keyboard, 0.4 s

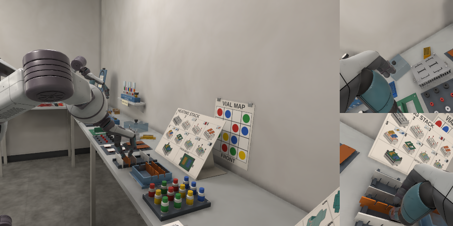R -196 399 1089, 11 99 7, 94 -13 31, 2, tips 21 41 154, 24 74 155, 8 54 93. L -505 170 1591, 0 100 0, -84 0 -55, 119, tips 22 14 152, 30 -130 154, 6 -130 154. Base. Camera 458, 1 16 99, 100 -5 0

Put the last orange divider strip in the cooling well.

R> f7 x1
